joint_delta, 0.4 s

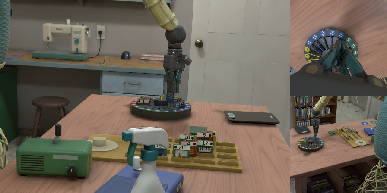R joints 114 -19 -6 77 22 -38 77, 861 -57 891, 0 0 -100, -98 -18 0, 2. Torso joints 760. Base. Camera -15 -1784 1271, 39 90 -21, 92 -39 4

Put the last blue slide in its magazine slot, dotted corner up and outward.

R494507509498483509568498 B500500500
